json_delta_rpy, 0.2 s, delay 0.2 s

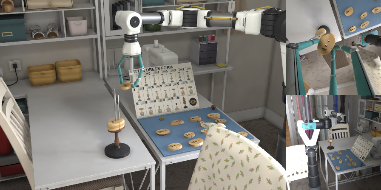R 614 -373 1133, -1 1 -100, -63 78 2, 34, tips 0 -61 199, 4 2 200, -5 2 200. Base. Camera 1037 1018 1698, -29 -87 -39, -95 32 -1

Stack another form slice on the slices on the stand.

{"arm": {"position": {"x": 13.0, "y": 2.5, "z": -0.5}, "rotation": {"roll": 0.1, "pitch": 0.0, "yaw": -2.4}, "grip": 0.20}}
